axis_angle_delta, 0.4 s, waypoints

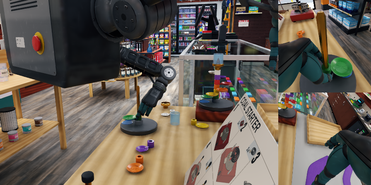R 404 -399 339, 0 0 -100, 100 0 0, 96, tips 15 -12 123, 21 106 124, 4 106 125, -13 107 122. L 417 143 64, -23 41 -88, 88 48 -1, 20, tips 15 -23 125, 15 -72 126, 6 -44 74, -10 -40 66. Base. Camera -326 -595 437, 69 68 -25, 70 -71 -2

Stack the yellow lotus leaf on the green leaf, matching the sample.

right position: 0.0 0.0 0.0
left position: 1.9 -4.7 3.9; rotation: 0.00 0.00 1.00 9.4; gripper: 2.7; thumb: 0.0 0.5 0.0; index: 0.0 -0.4 0.0; middle: 0.0 0.0 0.0; ring: 0.0 0.0 0.0
